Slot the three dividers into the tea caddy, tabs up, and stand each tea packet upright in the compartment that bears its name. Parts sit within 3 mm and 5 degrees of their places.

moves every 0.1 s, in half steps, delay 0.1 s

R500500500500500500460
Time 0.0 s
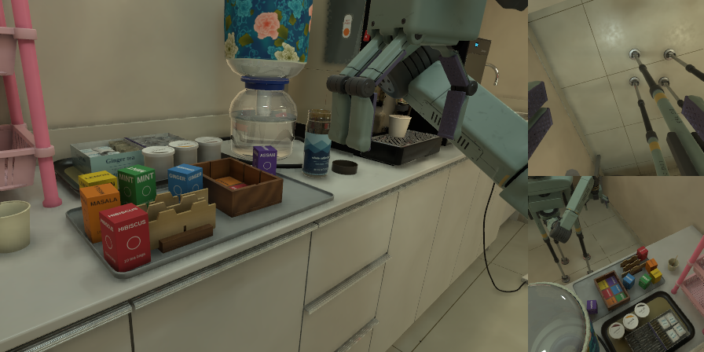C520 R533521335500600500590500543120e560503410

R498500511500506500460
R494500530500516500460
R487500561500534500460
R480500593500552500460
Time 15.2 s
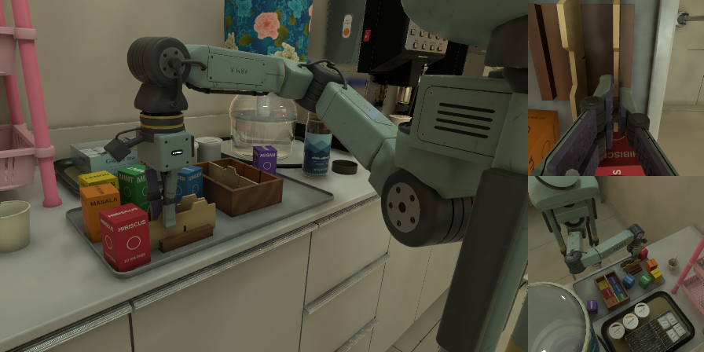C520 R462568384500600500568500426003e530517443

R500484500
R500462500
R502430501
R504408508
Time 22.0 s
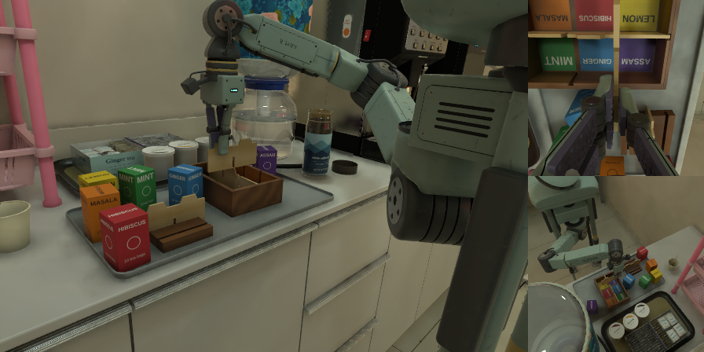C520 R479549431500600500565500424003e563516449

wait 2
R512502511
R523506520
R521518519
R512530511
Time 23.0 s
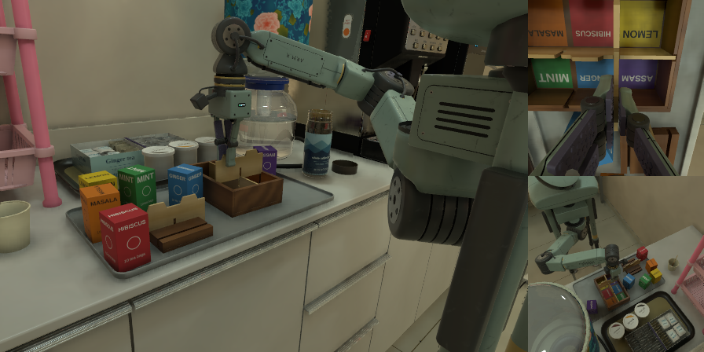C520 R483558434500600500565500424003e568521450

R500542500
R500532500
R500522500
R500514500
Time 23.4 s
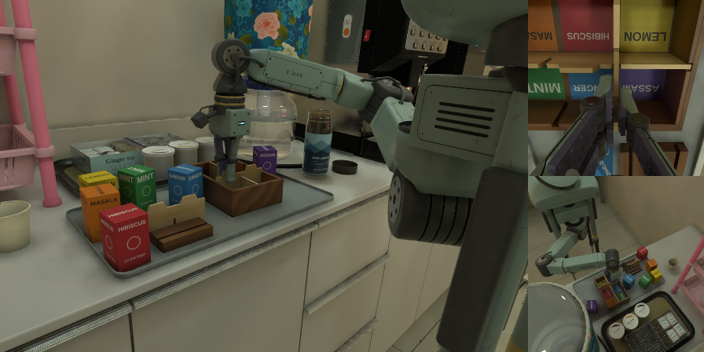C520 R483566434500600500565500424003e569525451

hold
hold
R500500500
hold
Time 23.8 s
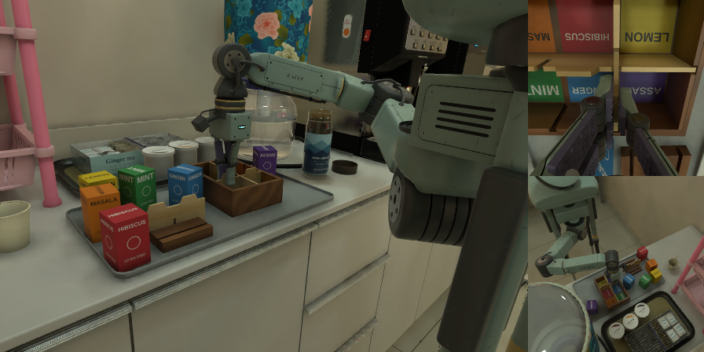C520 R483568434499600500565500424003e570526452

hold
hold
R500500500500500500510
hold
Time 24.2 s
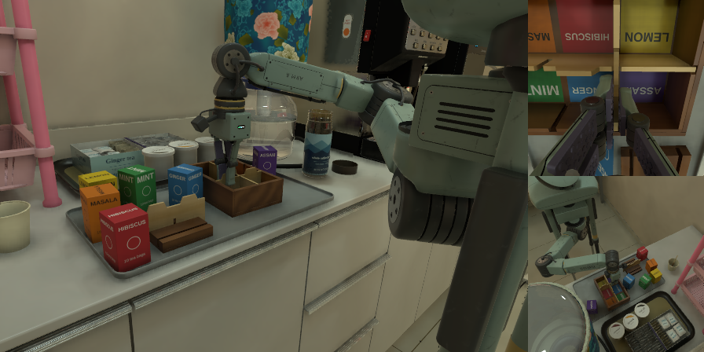C520 R483567434500600500565500424003e569526451

hold
hold
R500494500
R498482499
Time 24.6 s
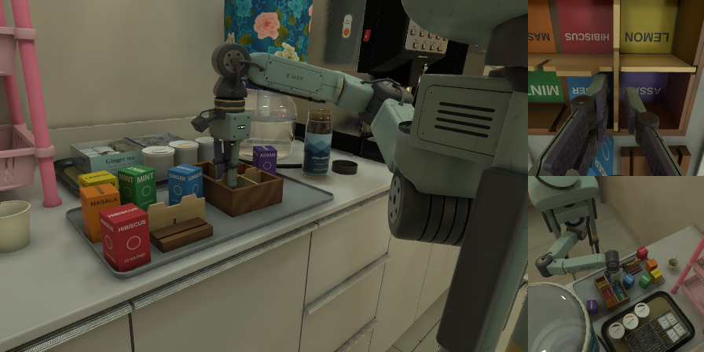C520 R483568434500600500565500424016e569526451

R498462499
R498442496
R495436487
R485456465
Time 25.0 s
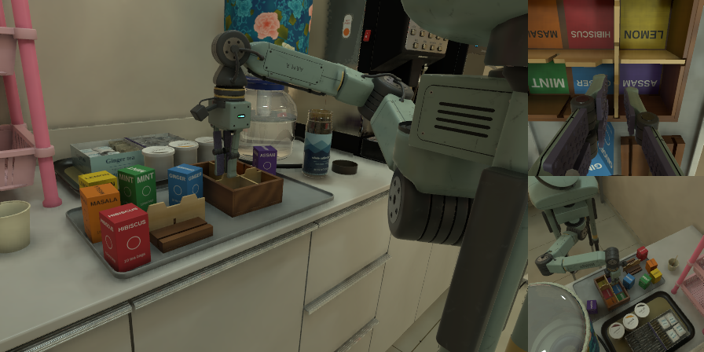C520 R482560434500600500565500424016e568522450

R473480440500498500500
R461494415500496500500
R453498398
R453500395500496500500
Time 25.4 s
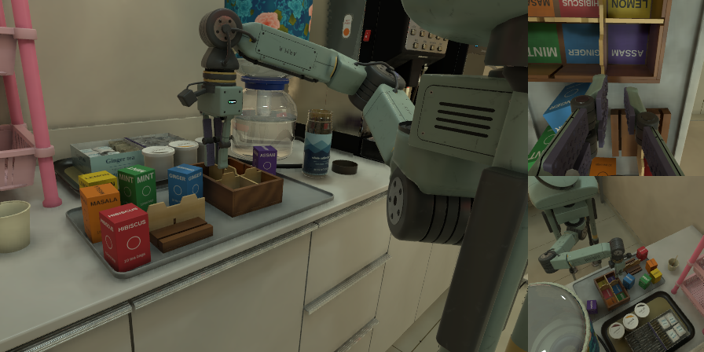C520 R477554422500600500566500425016e560517449

R459502404
R470506434
R482508459
R492506483
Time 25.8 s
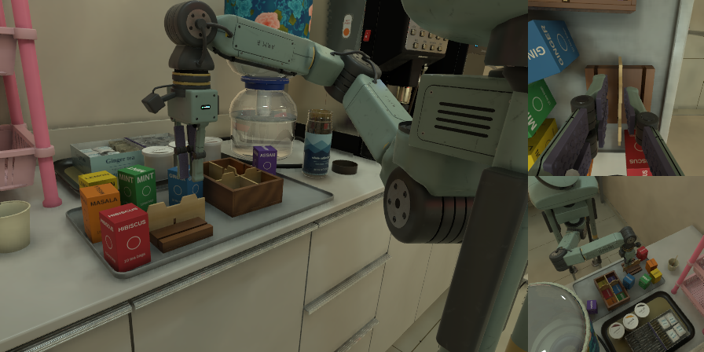C520 R469554403500600501567500426016e546512445

R498502496
hold
hold
hold
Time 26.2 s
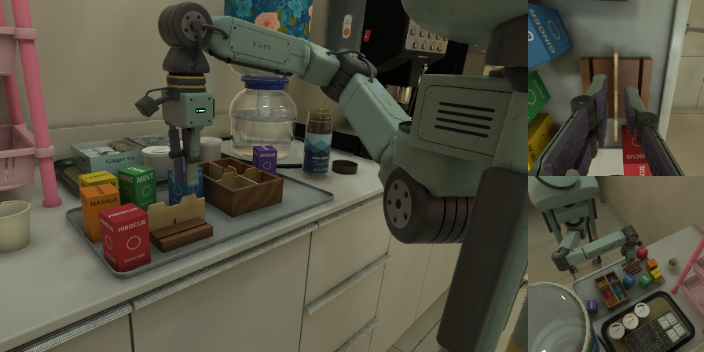C520 R468555401500600500567500426016e545512445

hold
hold
hold
R500502500
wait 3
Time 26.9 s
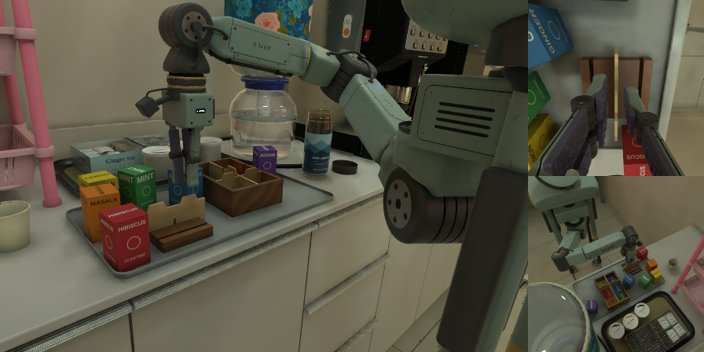C520 R467555401500600500567500426016e545512445

R500514500
R500530500
R500546500
R499550502500498500500
R500544500
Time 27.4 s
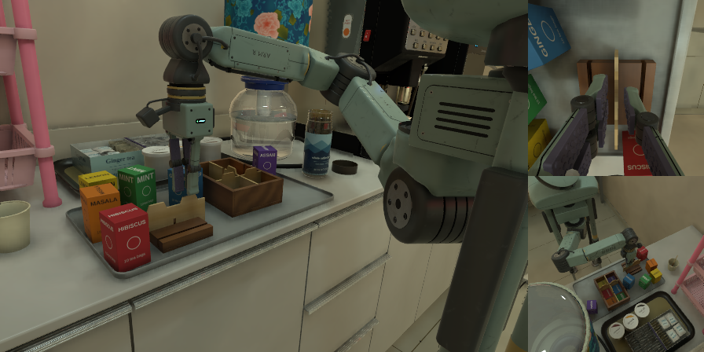C520 R467561401500600500567500426016e545514446

R500530500
R501516498
R500510500
hold
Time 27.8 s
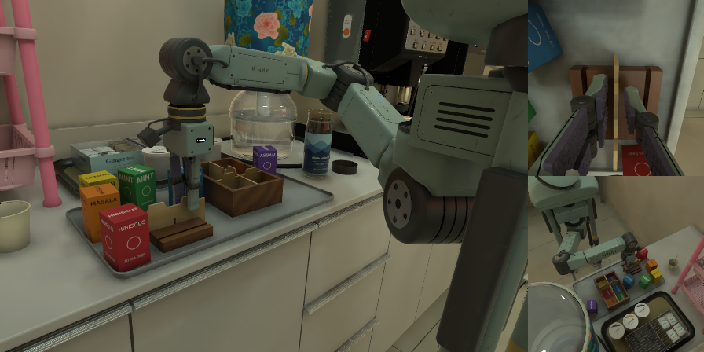C520 R468568401500600500568500427016e545517447

hold
R500500500500500500484
hold
hold
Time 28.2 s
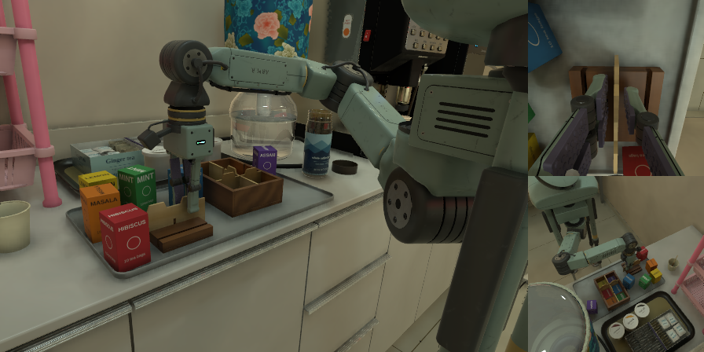C520 R467568401500600500568500427016e545517447

hold
hold
hold
hold
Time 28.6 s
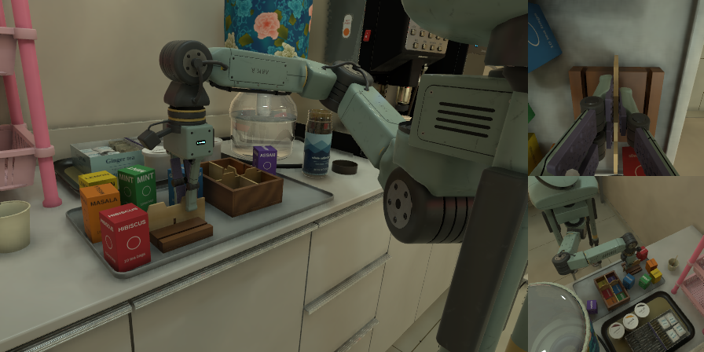C520 R467568401500600500568500427003e545517447

hold
hold
hold
R500480500
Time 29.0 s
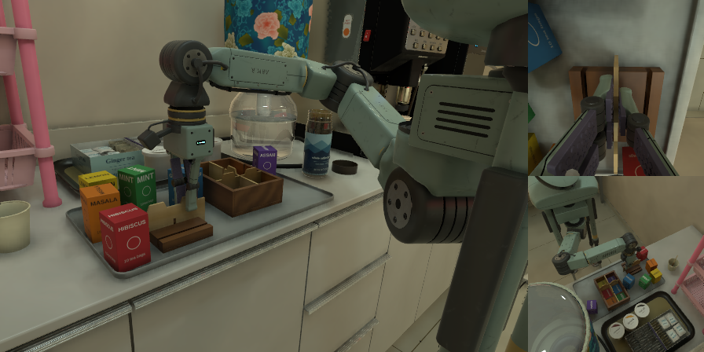C520 R467568401500600500568500427003e545517447

R500456500
R501422506
R504402515
R513408545
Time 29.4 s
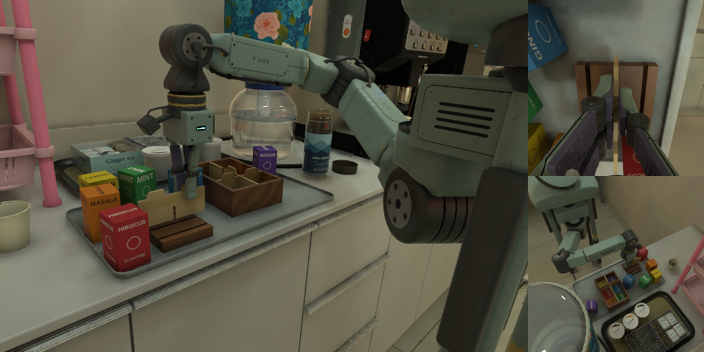C520 R467560402500600500568500427003e545514446

R523436576500502500500
R532470606
R536492621501504498500
R538500630
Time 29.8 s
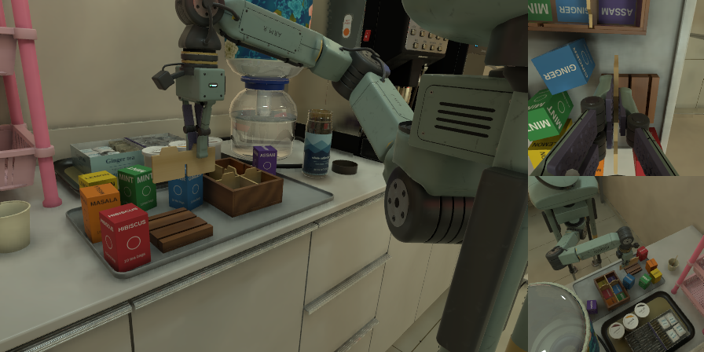C520 R472546416499600499567500426003e553511446

R539502631501502498500
R539502628500502500500e554506503
R536506621e547492495
R526516593503502499500
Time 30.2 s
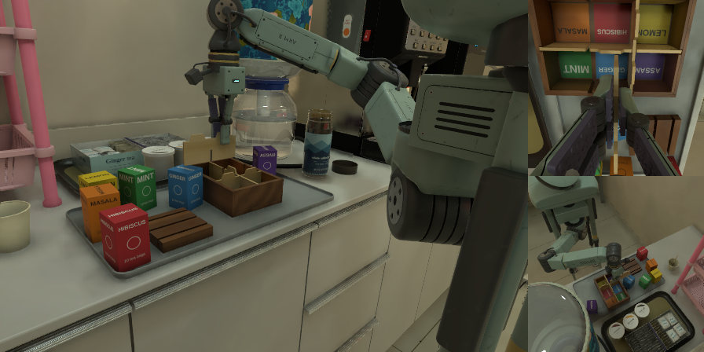C520 R480546442500600499566499425003e565516448

R518526558503502499500
R507520529
hold
hold
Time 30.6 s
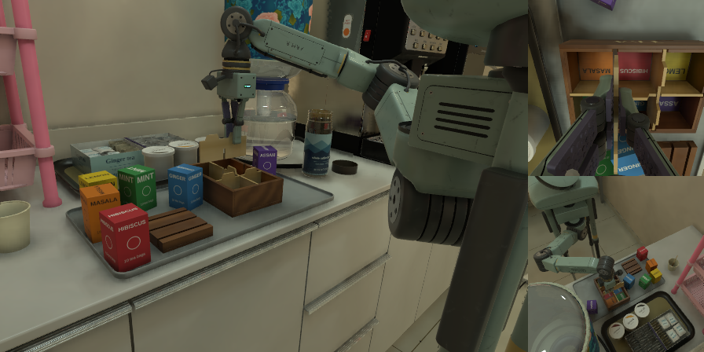C520 R484549456500600499565500424003e570517448

hold
hold
hold
R500508500
R500518500
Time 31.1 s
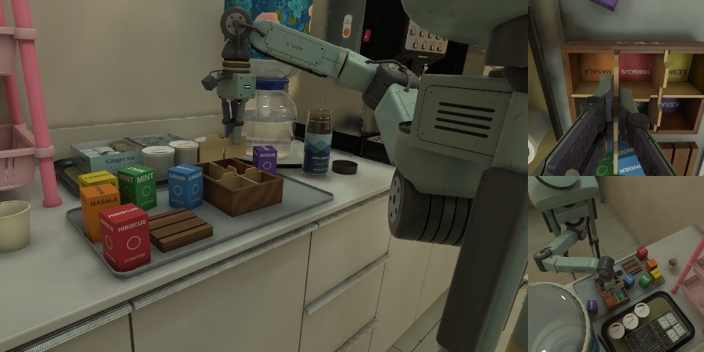C520 R484549456500600500565500424003e570517448

R500528500
R500536500
R500542500
R500544500
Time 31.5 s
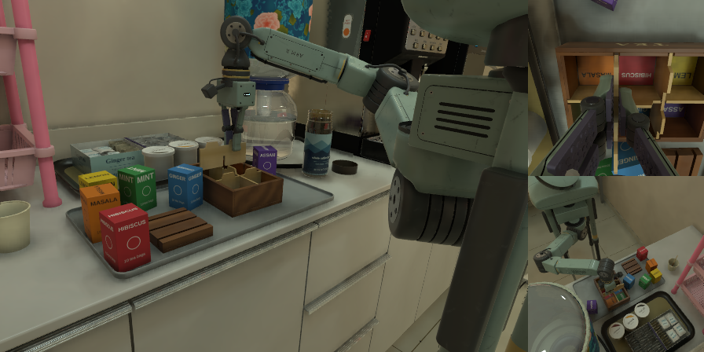C520 R484555456500600500565500424003e571519449

R500542500
R500540500
R500534500
R500528500
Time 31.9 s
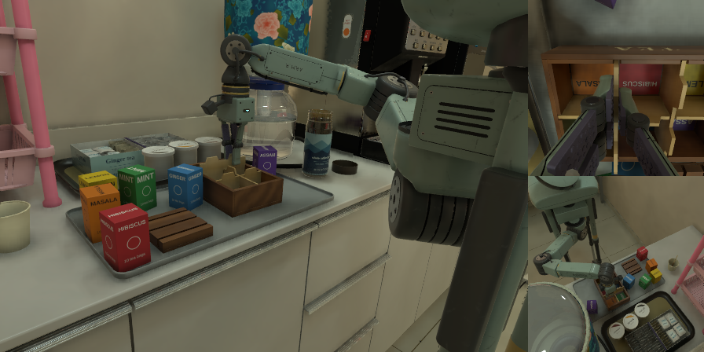C520 R484564456500600500565500424003e572524450

R500516500
R500510500
R500506500
hold
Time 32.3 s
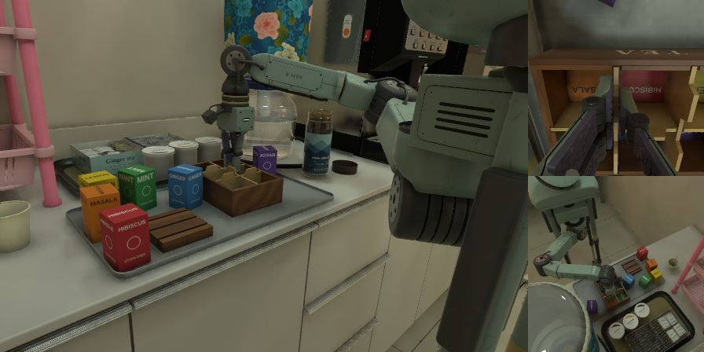C520 R484568456500600500565500424003e572525451

hold
R500500500
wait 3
R500500500500500500510
hold
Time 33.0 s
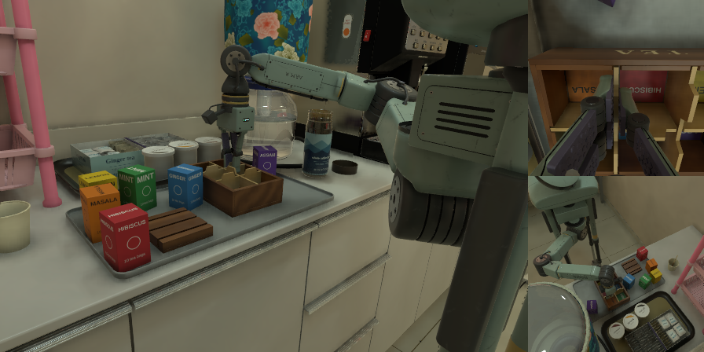C520 R484568456500600500565500424003e572525451

hold
hold
hold
hold
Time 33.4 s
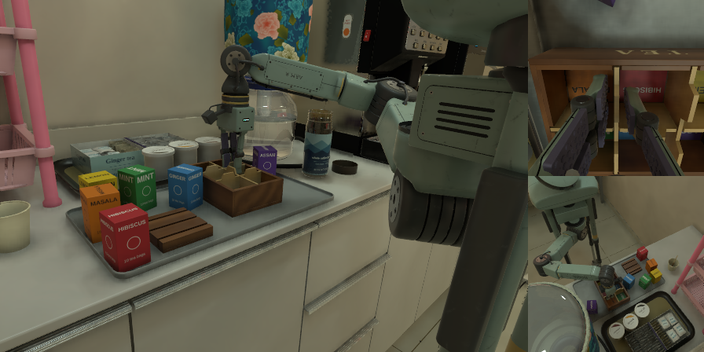C520 R484568456500600500565500424016e572525451

R500494500
R500478500
R504456505500494500500
R513432513500478500500
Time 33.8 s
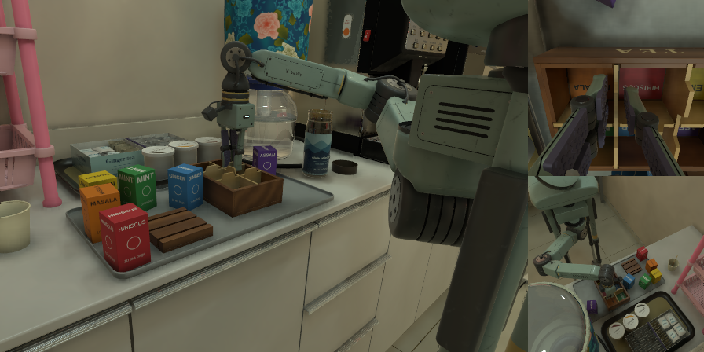C520 R484565456500600500565500424016e572525451

R524426528500458500540e508466488
R536450544500434500540e523472487
R547476556500416500540e532492492
R554494563500406500540e536496493
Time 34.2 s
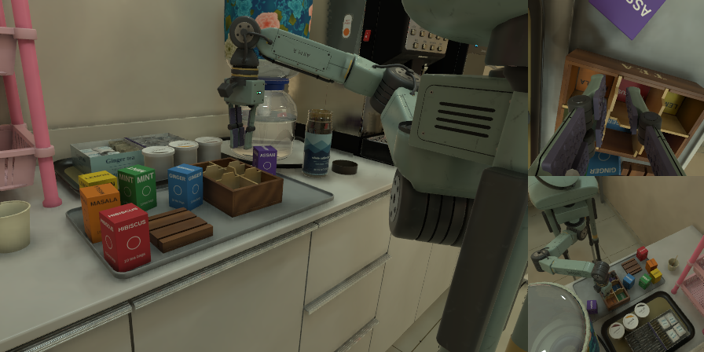C520 R490553463500600500588500452023e574519449

R552500562500406500536e532504495
R547500556500414500500e529498493
R539500546500428500500e523492491
R525500531503452499500
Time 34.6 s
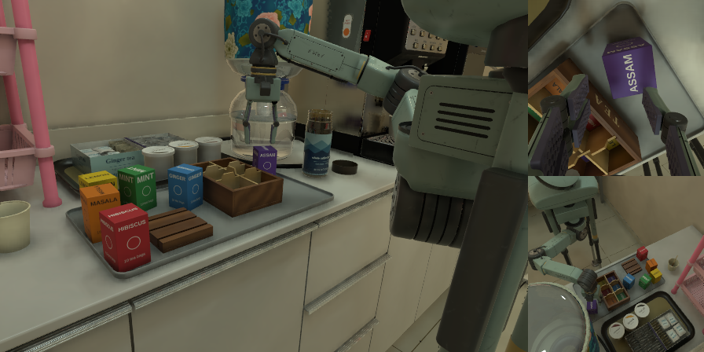C520 R501552476500600499599501514057e581519447

R512500515503476499500
hold
hold
R500500500500500500500
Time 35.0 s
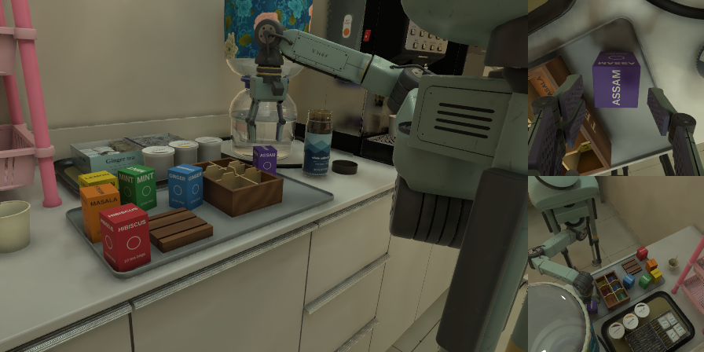C520 R503552479500600500595500530063e583518447

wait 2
R501518498
R501534498
R500540500
R498534499
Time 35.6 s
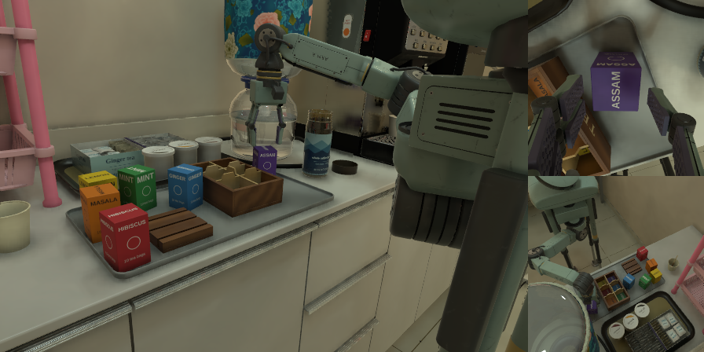C520 R503555478500600500595500530063e584520447

R499524497
R501514498
hold
hold
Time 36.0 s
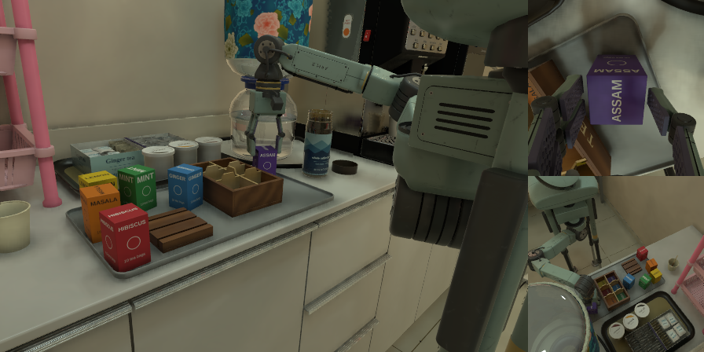C520 R503561478500600500595500530063e585523448

R499500502500500500487
hold
hold
hold
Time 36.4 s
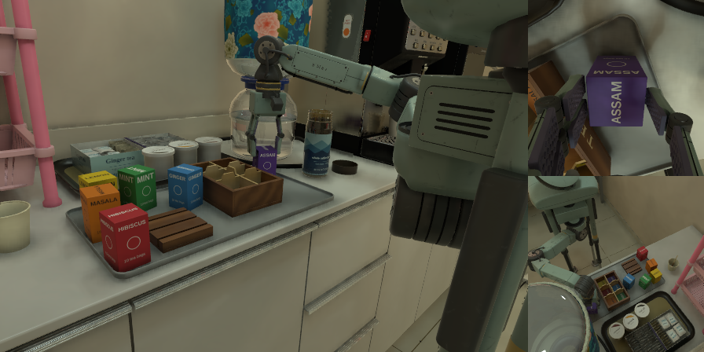C520 R503561478500600500595500530056e585523448

hold
hold
R499482497
R498460489500498500500
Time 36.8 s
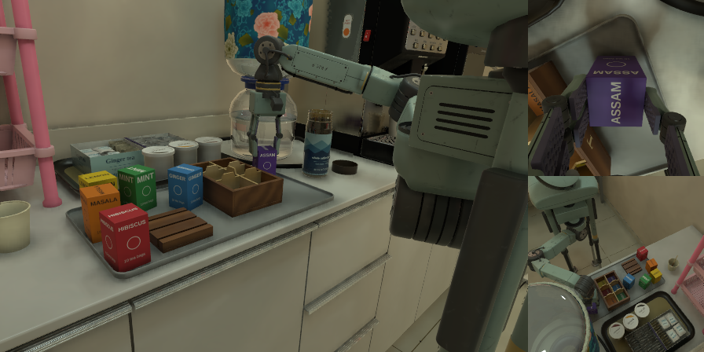C520 R503561478500600500595500530051e585523448

R490426464500492500500
R482406437500486500500
R472416409501478498500
R465440387501474498500
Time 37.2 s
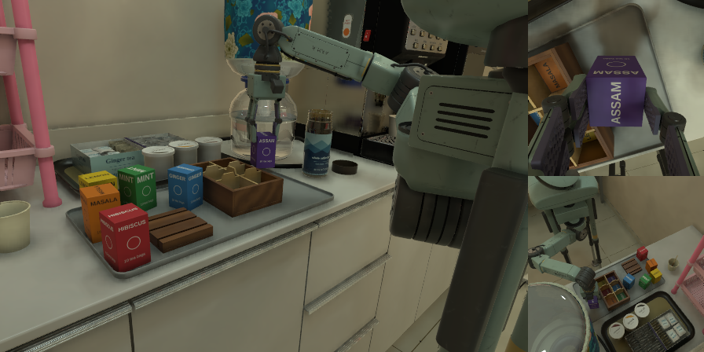C520 R501548472500600500594500535051e583516446

R463470376498472499500
R463490376497472501500
R464500379498472499500e470484499
R467502388498474499500e468482498
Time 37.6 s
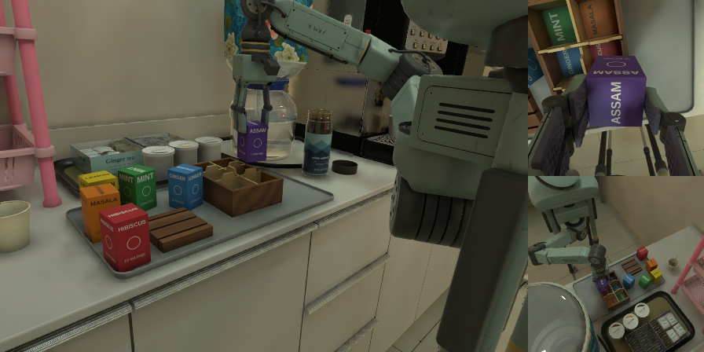C520 R494539447500600500585500552051e578511445

R474502410497480501500
R483502443497486501500
R491502474
hold
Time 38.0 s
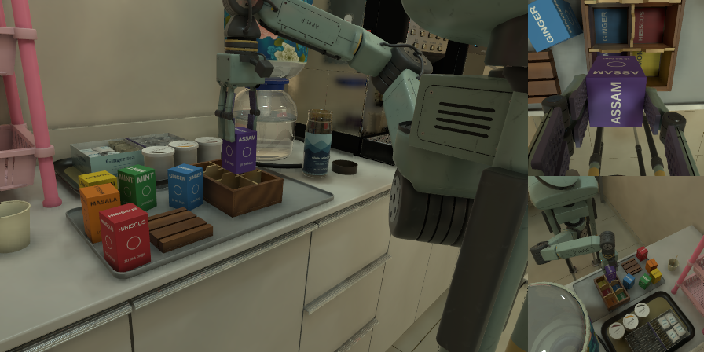C520 R488540429500600500577500564051e572508444

hold
hold
hold
R500510500
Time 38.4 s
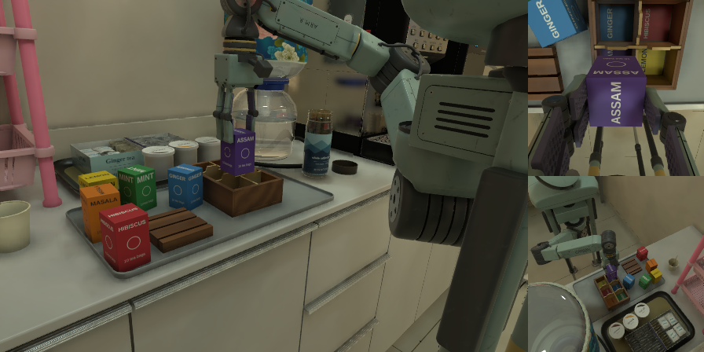C520 R488540428500600500576500565051e571508444

R500524500
R500544500
R500560500
R500566500
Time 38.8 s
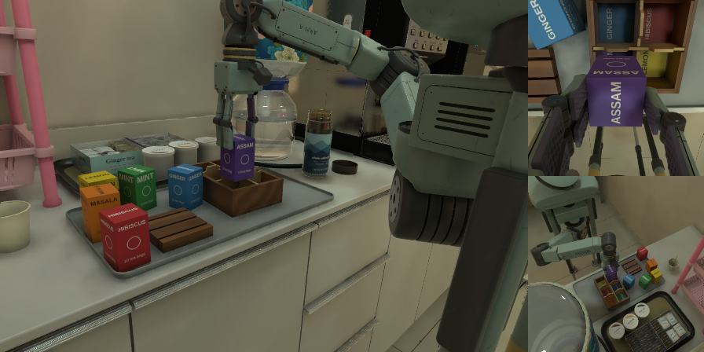C520 R488545428500600500576500565051e572510445

R500558500
R500544500
R500530500
R500516500
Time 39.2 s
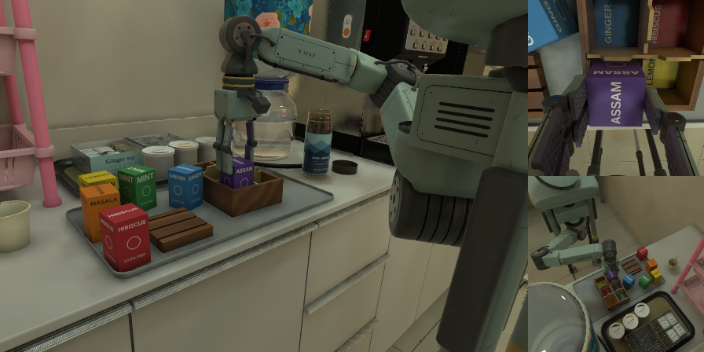C520 R488557428500600500576500565051e573516448

R500510500
hold
hold
hold
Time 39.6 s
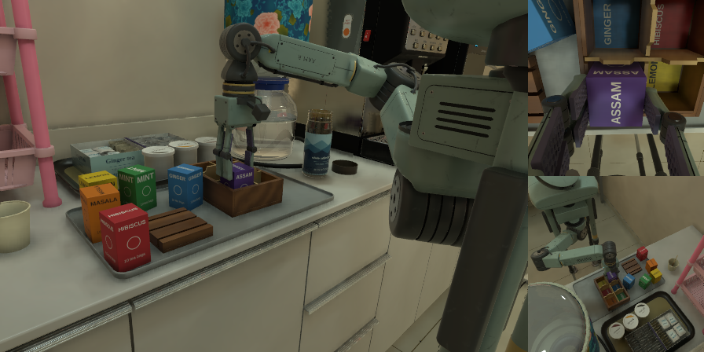C520 R488559428500600500576500565051e574517448

R500502500500500500512
hold
hold
hold
R500496500
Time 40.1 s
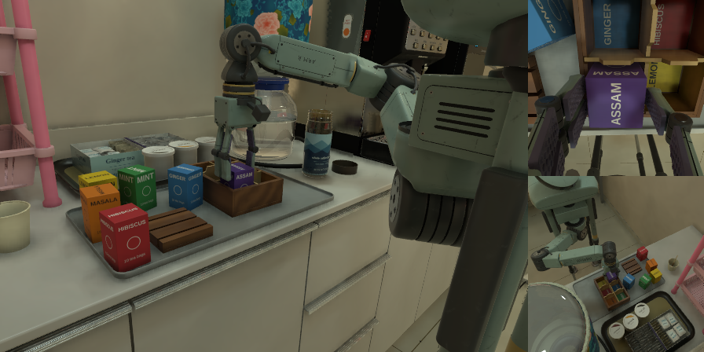C520 R488559428500600500576500565063e574517448

R500482500
R500466500
R498462499e497476491
R495470497
